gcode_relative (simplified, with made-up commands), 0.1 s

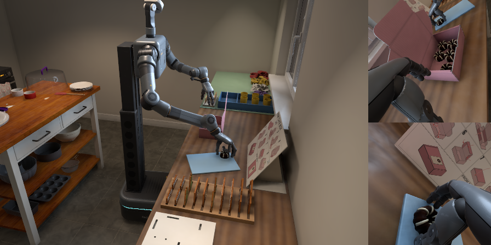R 566 -449 28, 1 -16 -99, 99 -15 3, 69, tips 17 4 124, 27 90 125, 6 89 125, -13 40 67. L 437 89 143, 0 0 -100, -58 82 0, 96, tips 16 13 122, 29 -105 124, 6 -107 125, -13 -40 67. Base. Camera 449 -1839 891, -8 90 -44, 99 10 2

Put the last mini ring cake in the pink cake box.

T1 G91 G1 X0.0 Y0.0 Z0.0 A0.0 B0.0 C0.0 S69.9
T1 M100 (thumb) 0.0 1.5 0.0
T1 M100 (index) 0.0 -1.4 0.2
T1 M100 (middle) 0.0 -2.2 0.0
T2 G91 G1 X0.0 Y0.0 Z0.0 A0.0 B0.0 C0.0 S95.6
